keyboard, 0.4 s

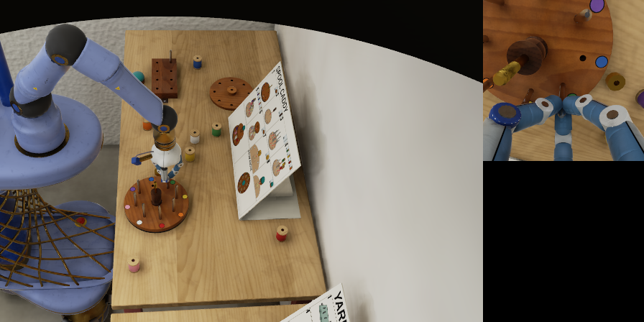R -118 1428 1079, 1 100 0, 6 0 100, 2, tips 0 -10 146, 6 4 146, -9 5 146. Base. Camera 1512, 6 78 63, 100 -7 0

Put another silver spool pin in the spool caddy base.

> f3 x1 thumb 0 -11 5 index 12 7 8 middle -13 7 8
